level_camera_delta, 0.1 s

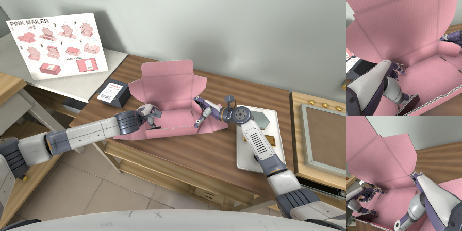R 79 600 440, -90 42 -12, -6 16 99, 96, tips 15 -37 106, 21 130 107, 4 131 108, -12 131 104, -31 125 83. L -78 625 420, 35 93 9, 7 7 -99, 47, tips 15 -4 125, 15 -90 127, 6 -43 68, -10 -40 60, -21 -40 55. Base. Head 0 55. Camera 656, 0 81 58, 100 0 0

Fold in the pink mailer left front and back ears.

R499505499501500500500t490504502i500499501m500499500r500500500l500500500 L500500501500500500506t500503499i500496499m500500502r500499501l501500500 B500500500
